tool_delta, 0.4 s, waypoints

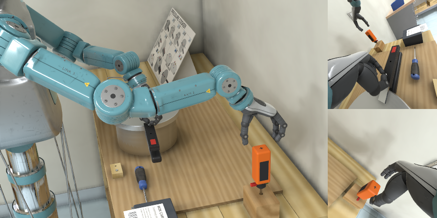R 211 734 1193, 0 100 0, 98 0 21, 72, tips 15 3 124, 21 90 126, 4 90 125. L -104 830 1473, -3 99 -12, -79 5 61, 0, tips 18 -36 106, 19 -54 108, 7 -44 68. Base. Camera 994, -3 46 88, 100 7 0

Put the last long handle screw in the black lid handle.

R500500500500500500501t500501500i500500500m500500500 L500500501500500500511t500507501i499490500m500500502
